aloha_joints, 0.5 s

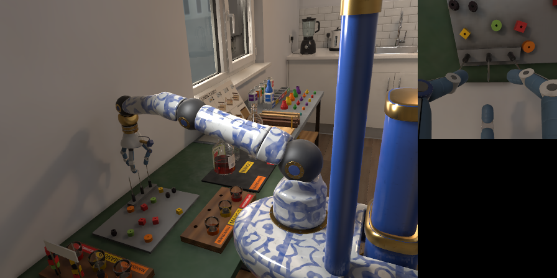R joints 1 68 -19 32 17 78 -71, 723 -76 160, 7 -2 -100, 51 86 2, 60, tips 0 -38 147, 33 19 147, -33 19 146. Torso joints 535. Base. Camera -103 709 707, 48 -79 -39, -87 -48 -9
[0.023, 1.182, -0.328, 0.553, 0.300, 1.360, -1.234, 0.42, 0.000, -0.038, 0.147, 0.033, 0.019, 0.147, -0.033, 0.019, 0.146, 0.535, 0.000, 0.000, 0.000]

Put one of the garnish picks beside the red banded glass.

[0.011, 1.247, -0.306, 0.658, 0.299, 1.192, -1.244, 0.23, 0.000, -0.024, 0.147, 0.020, 0.011, 0.146, -0.020, 0.011, 0.146, 0.535, 0.000, 0.000, 0.000]
